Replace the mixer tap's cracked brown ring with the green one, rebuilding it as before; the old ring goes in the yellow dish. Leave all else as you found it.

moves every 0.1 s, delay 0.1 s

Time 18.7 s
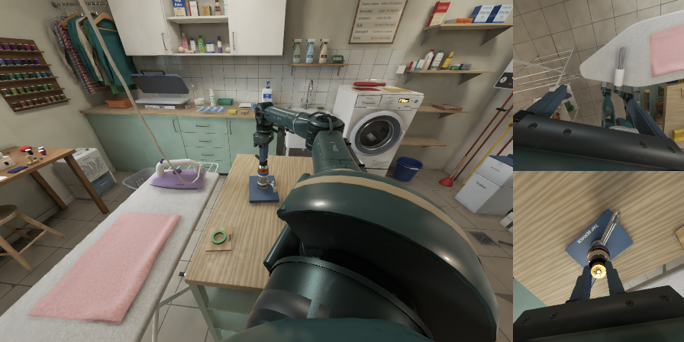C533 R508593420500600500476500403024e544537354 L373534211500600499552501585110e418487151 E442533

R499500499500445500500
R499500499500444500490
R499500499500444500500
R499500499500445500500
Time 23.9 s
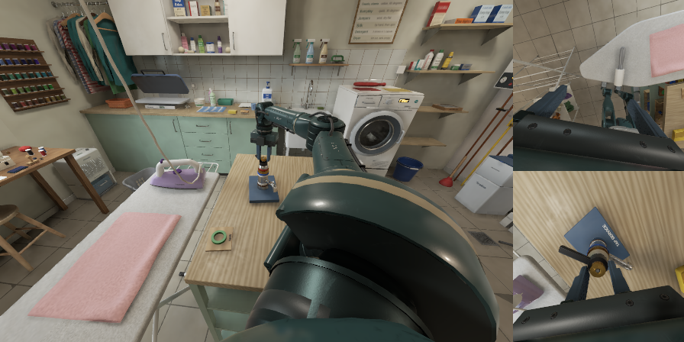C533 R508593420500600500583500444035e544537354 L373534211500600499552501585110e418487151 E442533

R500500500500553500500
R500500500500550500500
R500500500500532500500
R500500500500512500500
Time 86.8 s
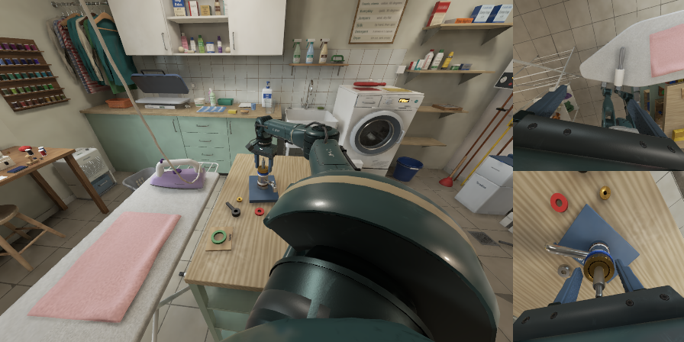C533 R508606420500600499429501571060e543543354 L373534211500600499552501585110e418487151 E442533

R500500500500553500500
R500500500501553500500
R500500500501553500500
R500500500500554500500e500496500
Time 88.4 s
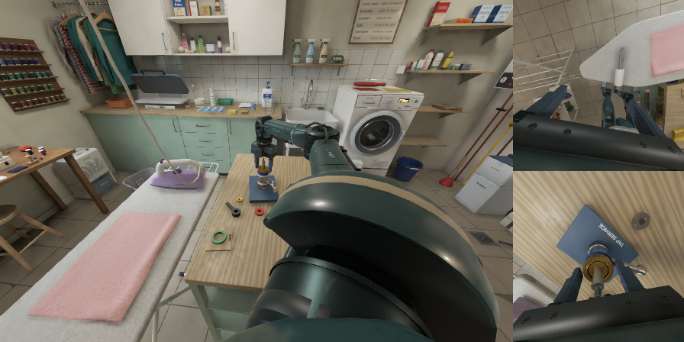C533 R508606420500600500571500430060e543543354 L373534211500600499552501585110e418487151 E442533

R500500500500550500500
R500500500500532500500
R500500500500512500500
hold
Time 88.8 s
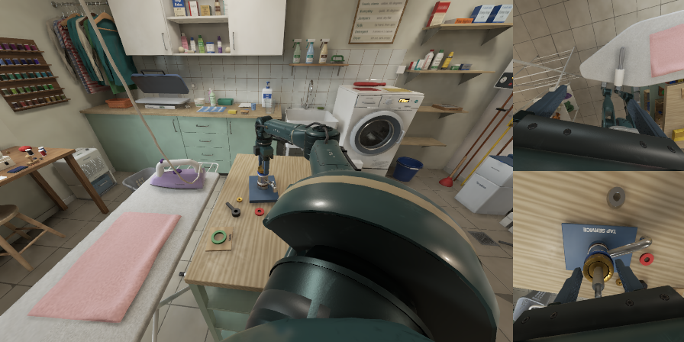C533 R507606420500600500531500405060e543543354 L373534211500600499552501585110e418487151 E442533

R500500500500500500481
hold
hold
hold
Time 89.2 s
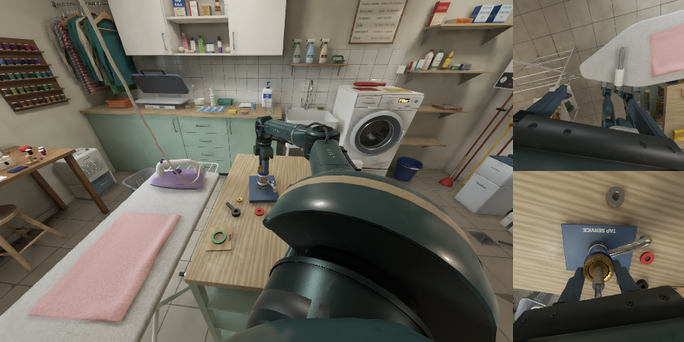C533 R507606420500600500530500405051e544543354 L373534211500600499552501585110e418487151 E442533

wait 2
R500500500500477500500
R500500500500454500500e500497500
R500500500500444500500
R500500500500443500500
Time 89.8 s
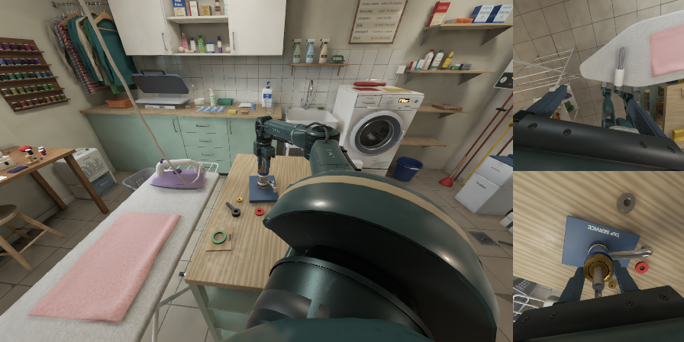C533 R507606420500600500567500426050e543543354 L373534211500600499552501585110e418487151 E442533

R500500500500443500500
R500499500500443500500
R500499500500443500500
R500499500500443500500
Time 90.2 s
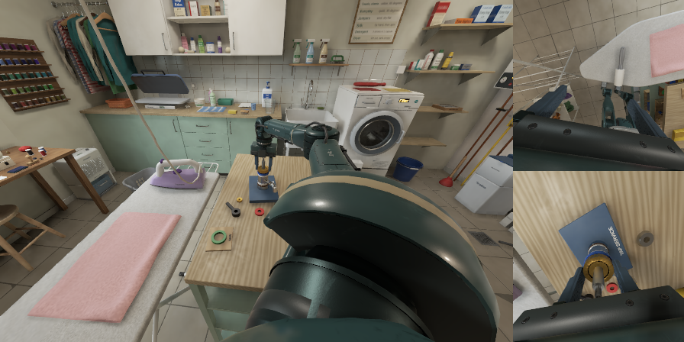C533 R507606420500600500600500500050e543543354 L373534211500600499552501585110e418487151 E442533

R500498500500443500500
R500498500500443500500
R500498500501443500500
R501497500501444500500
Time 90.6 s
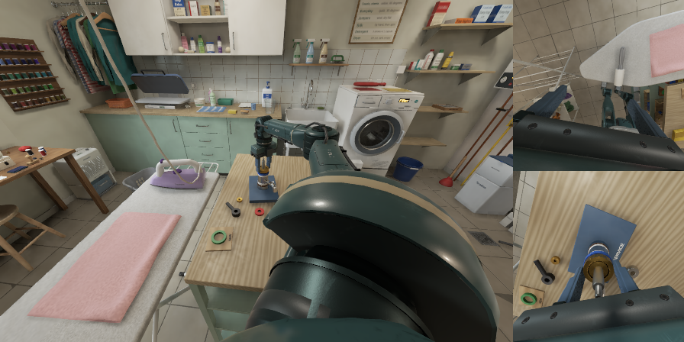C533 R507606420500600499567500574050e543544354 L373534211500600499552501585110e418487151 E442533

R501497500500443500500
R501497500500443500500e500496500
R500497500500443500500
R500497500500444500500
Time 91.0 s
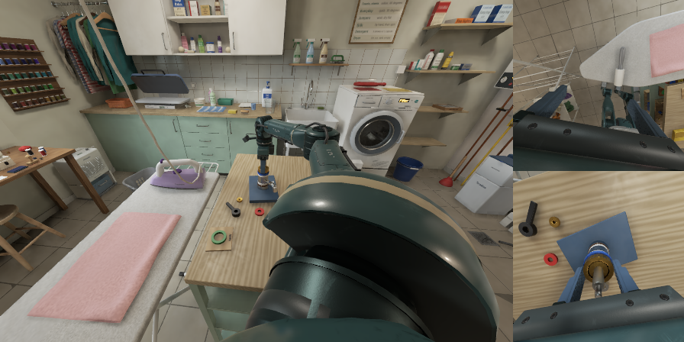C533 R507606420500600499501501600050e543543354 L373534211500600499552501585110e418487151 E442533

R500497500500443500500
R501497500500443500500
R501497500500443500500
R501497500500443500500
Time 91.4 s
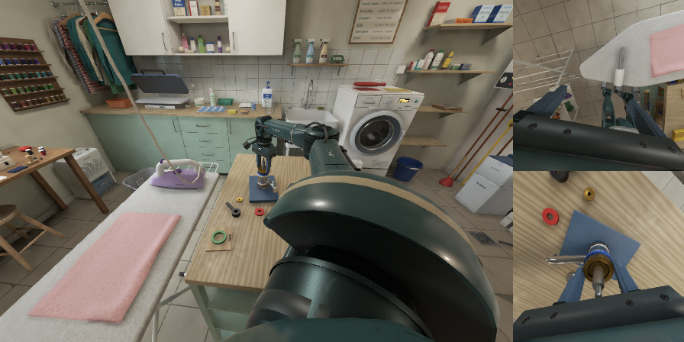C533 R507606420500600499420500560050e543543354 L373534211500600499552501585110e418487151 E442533

R500497500500443500500
R500499500500446500500
R500501500500459500500
R500501500500475500500
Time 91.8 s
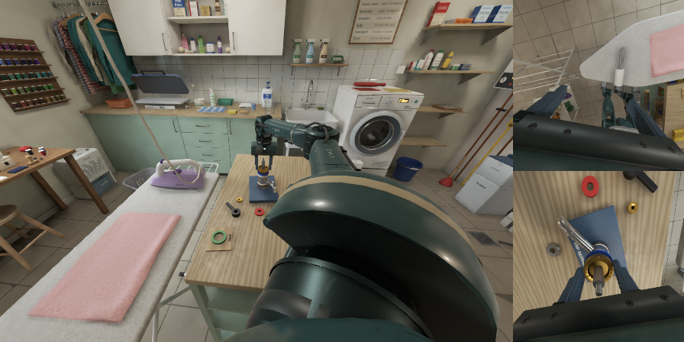C533 R508605420500600500401500485050e543543354 L373534211500600499552501585110e418487151 E442533

R500500500500488500500
hold
hold
hold
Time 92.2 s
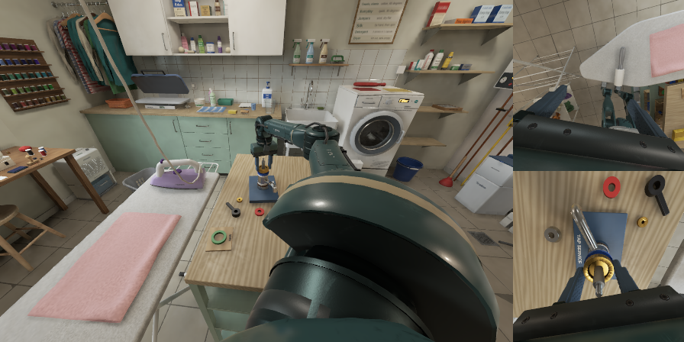C533 R508606420500600500405500469050e543544354 L373534211500600499552501585110e418487151 E442533

R500489500
R500478500
R500463499
R500454499
